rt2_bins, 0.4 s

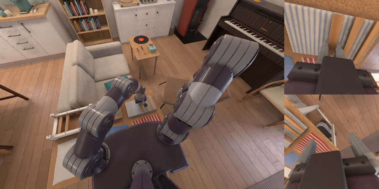R 246 -422 251, 0 1 -100, -48 -88 -1, 94. L 382 -126 59, -1 0 -100, 0 -100 0, 21. Base. Camera 7 -24 859, 50 -16 -85, -30 -95 0

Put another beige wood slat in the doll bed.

0 128 128 128 128 128 128 0 129 164 173 128 128 128 255 128 128 128
